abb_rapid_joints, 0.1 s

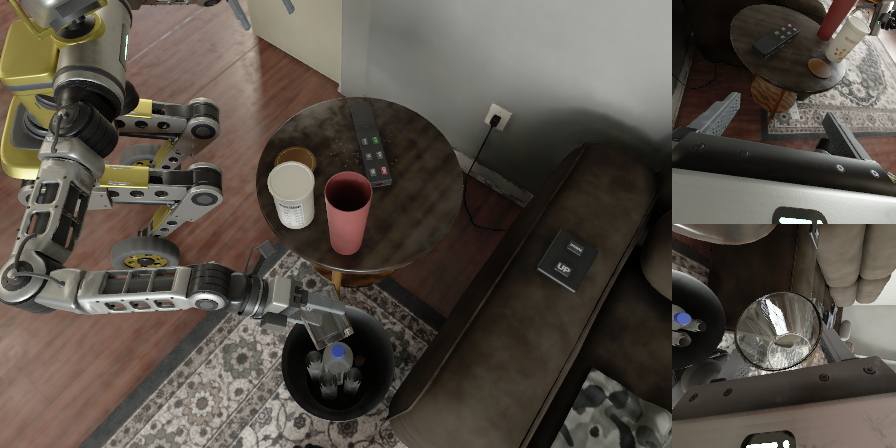R joints 101 104 -97 98 -104 33 -80, 457 -612 671, 85 -21 -48, 48 -5 87, 76. L joints 50 35 -18 124 -97 86 6, 422 84 746, 36 -77 -53, -87 -48 11, 110. Torso joints 16. Camera 444 -819 1430, 7 45 -89, 99 -15 0
T_ROB_R: MoveAbsJ [100.6,104.3,-97.3,97.6,-103.9,32.8,-80.4], vmax, fine, tool0;
T_ROB_R: g_MoveTo 75.6;
T_ROB_L: MoveAbsJ [50.2,34.9,-17.5,123.7,-97.0,86.2,6.0], vmax, fine, tool0;
T_ROB_L: g_MoveTo 110.0;
Set_torso [15.7];

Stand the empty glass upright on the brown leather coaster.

T_ROB_R: MoveAbsJ [102.6,106.4,-89.7,106.4,-106.9,44.9,-65.9], vmax, fine, tool0;
T_ROB_R: g_MoveTo 69.8;
T_ROB_L: MoveAbsJ [50.1,35.0,-17.5,123.8,-97.0,86.2,6.0], vmax, fine, tool0;
